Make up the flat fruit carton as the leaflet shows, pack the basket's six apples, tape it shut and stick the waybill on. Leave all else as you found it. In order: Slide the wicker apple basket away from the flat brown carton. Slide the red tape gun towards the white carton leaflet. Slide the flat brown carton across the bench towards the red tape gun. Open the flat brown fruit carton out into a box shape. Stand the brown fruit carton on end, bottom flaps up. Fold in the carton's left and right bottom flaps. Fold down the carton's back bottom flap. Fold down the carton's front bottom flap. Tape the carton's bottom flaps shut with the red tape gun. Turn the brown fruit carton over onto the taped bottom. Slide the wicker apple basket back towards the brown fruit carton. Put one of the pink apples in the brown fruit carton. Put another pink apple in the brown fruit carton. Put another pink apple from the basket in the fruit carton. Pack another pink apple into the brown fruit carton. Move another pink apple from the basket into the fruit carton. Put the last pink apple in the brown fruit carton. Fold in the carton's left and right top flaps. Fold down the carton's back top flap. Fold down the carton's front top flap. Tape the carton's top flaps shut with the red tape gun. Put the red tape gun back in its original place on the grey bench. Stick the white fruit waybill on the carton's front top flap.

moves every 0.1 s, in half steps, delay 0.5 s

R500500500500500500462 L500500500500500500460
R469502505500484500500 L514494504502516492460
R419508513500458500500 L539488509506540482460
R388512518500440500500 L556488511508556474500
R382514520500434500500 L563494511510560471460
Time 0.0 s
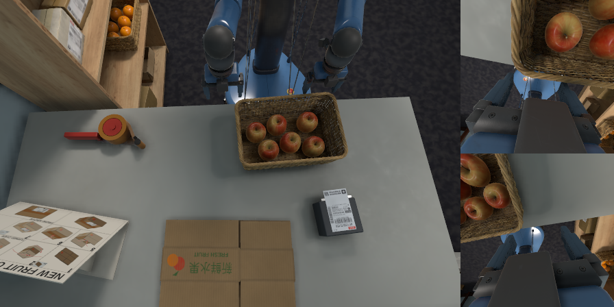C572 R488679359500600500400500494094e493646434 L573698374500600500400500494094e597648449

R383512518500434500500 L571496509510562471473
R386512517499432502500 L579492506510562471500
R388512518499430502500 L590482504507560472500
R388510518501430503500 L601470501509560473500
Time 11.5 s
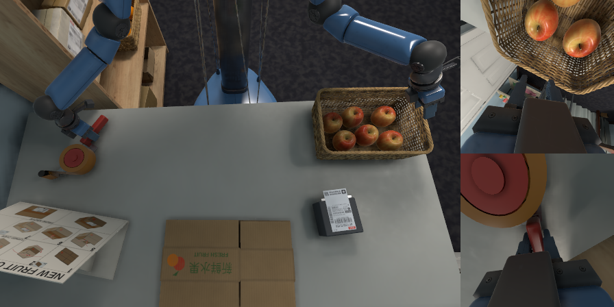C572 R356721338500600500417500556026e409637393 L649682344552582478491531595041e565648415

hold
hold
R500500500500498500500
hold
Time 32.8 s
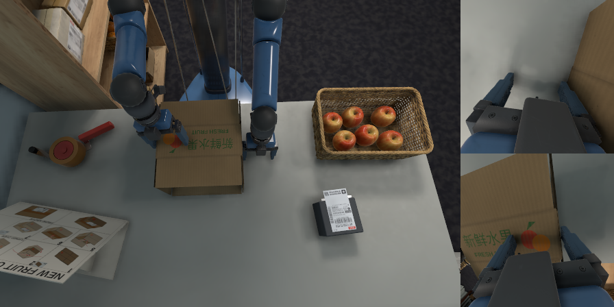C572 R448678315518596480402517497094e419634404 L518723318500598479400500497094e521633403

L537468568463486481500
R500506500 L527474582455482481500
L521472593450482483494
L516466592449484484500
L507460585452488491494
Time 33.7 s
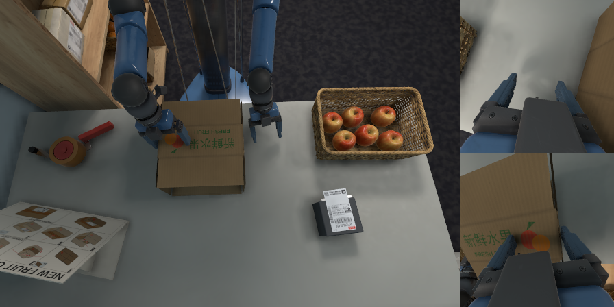C572 R448678315518596480402518497094e420634403 L527714336520583448403512481082e523637441

L458470522459514499500
L443468511455518497494
L431470504451520497500
L420472495448522498494
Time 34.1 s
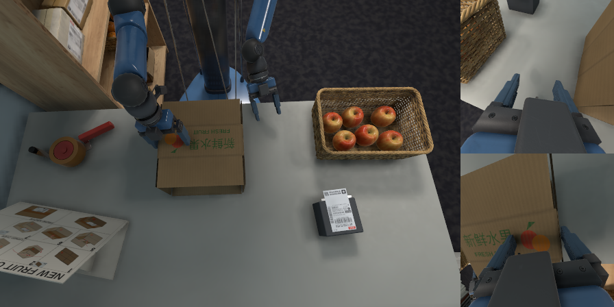C572 R448678315518596480402518497094e420634404 L527705353527560425404509472070e532631463

L418478485452522495500
L446486457469514498494
L480494426488506500500
L499500414498502499494
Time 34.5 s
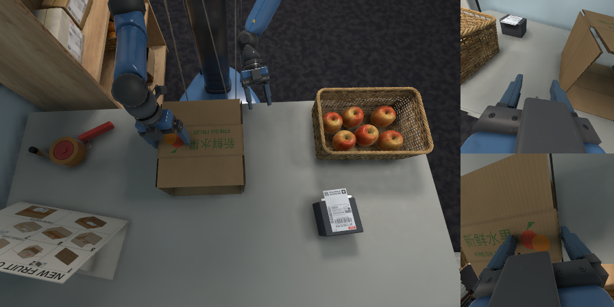C572 R448678315518596480402518497094e420634404 L517699358519534408402502481058e545629461

L505500411
L507500428500500500494
L505500464
L502502492501500498494
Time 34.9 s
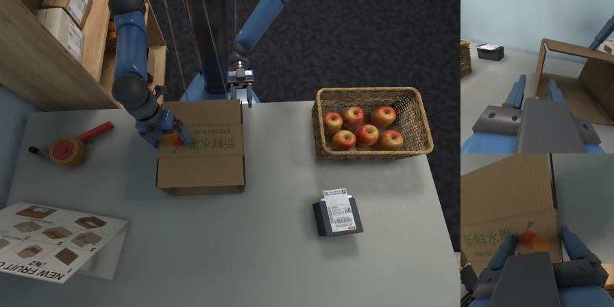C572 R448678315518596480402518497094e420634404 L502694353505501400400500495046e540634447

hold
L500500500502500501494
hold
L500500500500500500494
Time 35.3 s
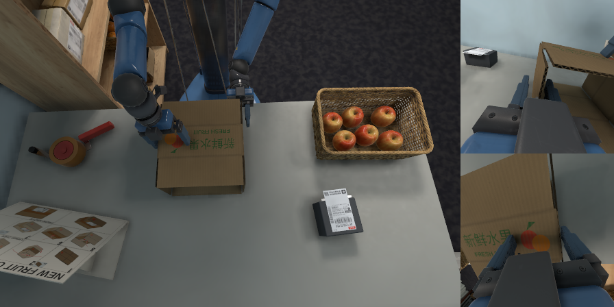C572 R448678315518596480402518497094e420634404 L502694335504500400400500496034e528637442

hold
L500500500500500500494
hold
L501500498500500500497
